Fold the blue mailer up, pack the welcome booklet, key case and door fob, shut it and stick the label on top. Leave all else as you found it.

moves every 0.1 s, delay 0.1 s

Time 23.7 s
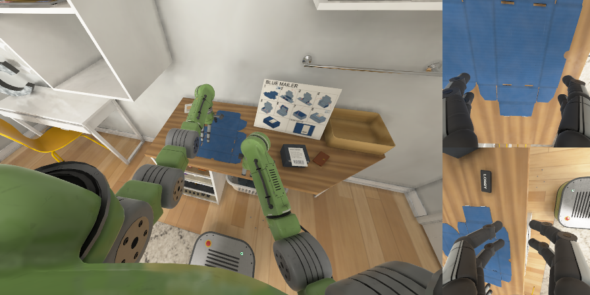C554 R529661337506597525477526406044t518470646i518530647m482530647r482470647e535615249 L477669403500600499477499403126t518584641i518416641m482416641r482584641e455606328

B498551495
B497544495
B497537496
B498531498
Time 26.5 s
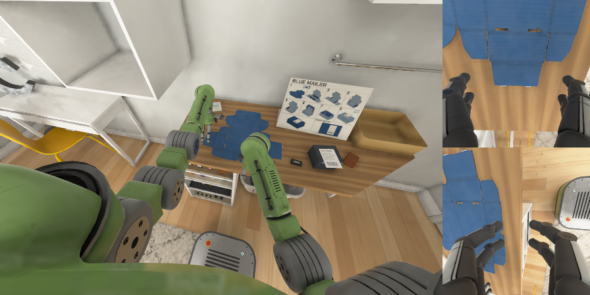C554 R530661337506596526477527406044t518470646i518530647m482530647r482470647e537616249 L479671403500600500477500403126t518583641i518417641m482417641r482584641e457607329

L497533503t500498501i500502501m500502501r500498501
L498531503
L499525502t500501500r500501500
L499517502
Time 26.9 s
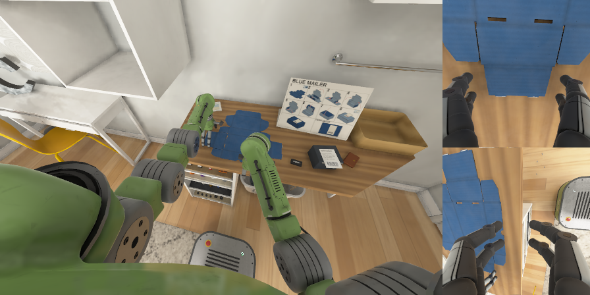C554 R530661337506596526477527406044t518470646i518530647m482530647r482470647e537616249 L478683403500600499477499403126t518581642i518419643m482419643r482581642e457606331

L499514502
L499513501
L499510501
Lt500496503i500503502m500503502r500495503
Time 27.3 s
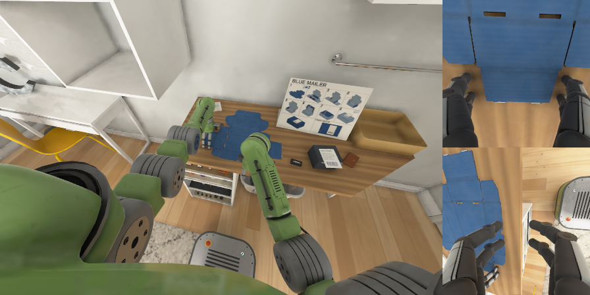C554 R530661337506596526477527407044t518470646i518530647m482530647r482470647e537616250 L478686405500600501476500403126t518582642i518419642m482419642r482583642e458604333

Lt500490504i500508504m500508504r500489504
Lt500486504i500512504m500512504r500486504
Li500513504m500513504r500486504
Lt500490503r500491503
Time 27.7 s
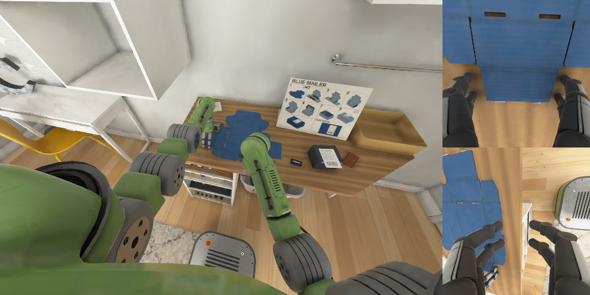C554 R530661337506596526477527407044t518470646i518530647m482530647r482470647e537616250 L478685405500600500476500403126t518577644i518424644m482424644r482575644e458604334

Li500509502m500509502r500491502
Li500510502m500510502r500489502
L498512500500500500500t500492503
Lt500489503i500510502m500510502r500489503
Lt500491503i500509502m500509502r500489503
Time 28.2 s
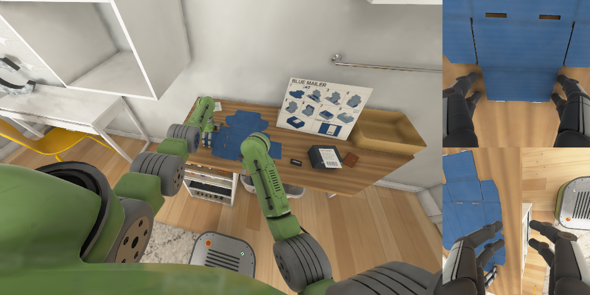C554 R530661337506596526477527406044t518470646i518530647m482530647r482470647e537616250 L478685405500600501476501403126t519575644i518429645m482429645r482572644e457604333

hold
Lt500492502
hold
Lt500491502
hold
hold
Lt500491502r500494502
Li500504501m500504501
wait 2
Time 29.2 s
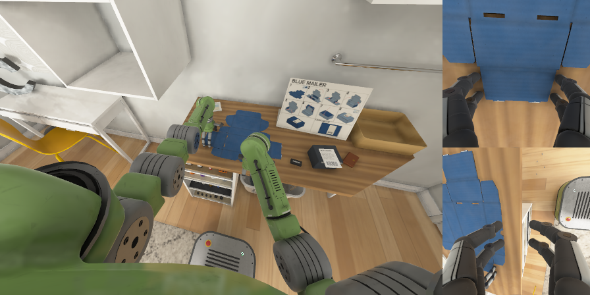C554 R530661337506596526477527407044t518470646i518530647m482530647r482470647e537616250 L478685405500600501476500403125t519571645i518431645m482431645r482571644e457604334

Lt500493503i500509503m500509503r500489504
L499513500t500486504i500520504m500520504r500479505
Lt500479505i500530504m500530504r500469505
Lt500481504i500526503m500526503r500471504
Lt500488503i500515503m500514503r500482504
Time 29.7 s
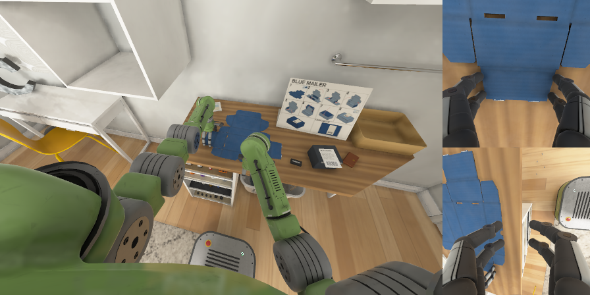C554 R530661337506596526477527407044t518470646i518530647m482530647r482470647e537616251 L478684406500600501476501403113t518568646i518439647m482440647r482565646e458604334

Lt500493502i500507502m500506502r500489503
Lt500491502i500507501m500506501r500488502
Lt500490502i500509501m500509501r500486502
Lt500488502i500511501m500510501r500483502
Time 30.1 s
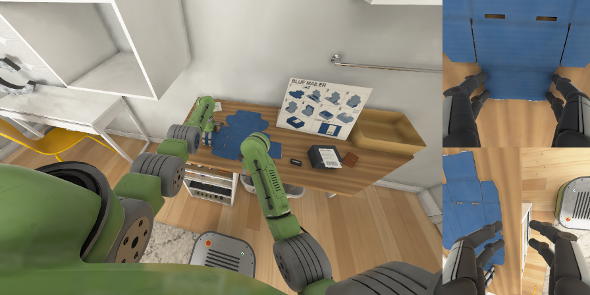C554 R530661338506596526477527407044t518470646i518530647m482530647r482470647e537616251 L478684406500600501476501403108t518567647i518443648m482444648r482563647e458604334

L498517497t500486502i500513501m500512501r500482502
L496517487t500486502i500514501m500513501r500481502
L494517475t500490502i500510501m500509501r500487502
L493517466t500494501i500509501m500508501r500492501
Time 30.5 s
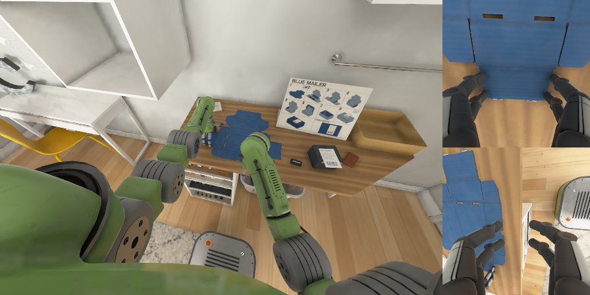C554 R530661337506596526477526406044t518470646i518530647m482530647r482470647e536616250 L477684401500600501476501403108t518563647i518439647m482440647r482558647e456612327

L492517463t500496501i500508501m500506501r500496501
L492516464t500498500i500506501m500505500r500498501
L492516466t500499500i500506501m500504500r500500501
L492516467499501499500t500499500i500505501r500500501
